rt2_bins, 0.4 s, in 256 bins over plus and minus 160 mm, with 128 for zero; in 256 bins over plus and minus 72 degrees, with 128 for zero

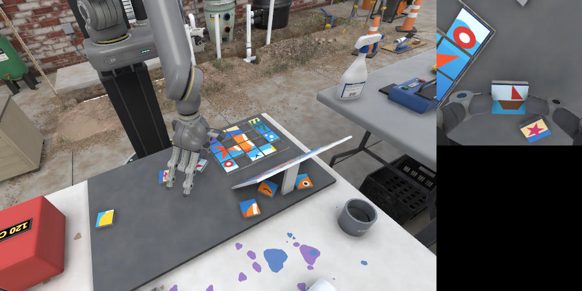R 605 76 65, 1 -2 -100, 57 -82 2, 39, tips 0 -32 158, 30 116 164, 0 30 160, -30 116 164. Base. Camera 1075 -62 590, -66 30 -69, 48 87 -8

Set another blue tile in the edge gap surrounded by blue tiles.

0 147 210 120 129 129 84 214 128 128 128 128 128 128 128 128 128 128 128 128 128 128 128
